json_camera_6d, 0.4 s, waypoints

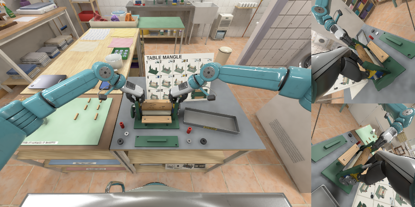R 105 -8 589, 0 50 87, -100 0 0, 0, tips 16 36 123, 16 56 124, 6 43 73. L -92 -9 588, 0 50 87, -100 0 1, 3, tips 16 -34 123, 16 -61 124, 6 -43 74. Base. Head 0 50. Camera 597, 0 -64 -77
{"right": {"position": [0.105, -0.008, 0.589], "rotation": [-0.002, 0.865, -0.501, -1.000, 0.000, 0.004], "gripper": 0.000, "thumb": [0.016, 0.036, 0.123], "index": [0.016, 0.056, 0.124], "middle": [0.006, 0.043, 0.073]}, "left": {"position": [-0.092, -0.009, 0.588], "rotation": [-0.007, 0.865, -0.502, -1.000, -0.005, 0.006], "gripper": 0.003, "thumb": [0.016, -0.034, 0.123], "index": [0.016, -0.061, 0.124], "middle": [0.006, -0.043, 0.074]}, "base": [0.000, 0.000, 0.000], "head": [-0.001, 0.874]}

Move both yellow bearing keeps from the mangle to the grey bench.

{"right": {"position": [0.105, -0.005, 0.593], "rotation": [-0.003, 0.866, -0.499, -1.000, -0.001, 0.004], "gripper": 0.009, "thumb": [0.015, 0.030, 0.125], "index": [0.015, 0.064, 0.125], "middle": [0.006, 0.043, 0.075]}, "left": {"position": [-0.093, -0.006, 0.593], "rotation": [-0.006, 0.866, -0.500, -1.000, -0.004, 0.005], "gripper": 0.001, "thumb": [0.015, -0.033, 0.124], "index": [0.015, -0.062, 0.125], "middle": [0.006, -0.043, 0.073]}, "base": [0.000, 0.000, 0.000], "head": [-0.003, 0.874]}
